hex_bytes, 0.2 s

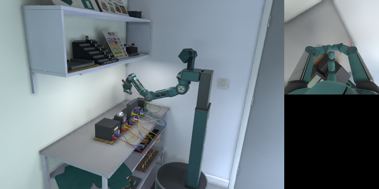R -113 651 2143, 17 82 55, 98 -20 -1, 5, tips 0 -7 149, 8 4 150, -14 8 152. Base. Camera 1671, 1 30 95, 100 -4 0

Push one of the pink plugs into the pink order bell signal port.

8918CA7317889A271AFFF800800800800800800800800800800800800
